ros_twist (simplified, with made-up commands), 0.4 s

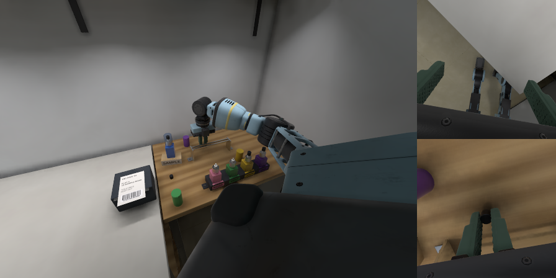R 521 -548 26, 1 0 -100, -57 -82 0, 14. L 442 134 272, 0 0 -100, 0 -100 0, 110. Head -57 34. Camera 184 -75 460, 45 -69 -57, -84 -54 0

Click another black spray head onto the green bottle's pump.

right_twist: {linear: {x: -0.053, y: 0.023, z: 0.172}, angular: {x: 0.00, y: 0.00, z: 0.00}}
right_gripper: {position: 0.000}
left_twist: {linear: {x: 0.000, y: 0.000, z: 0.000}, angular: {x: 0.00, y: 0.00, z: 0.00}}
left_gripper: {position: 0.110}
head: {pan: 0.00, tilt: 0.00}
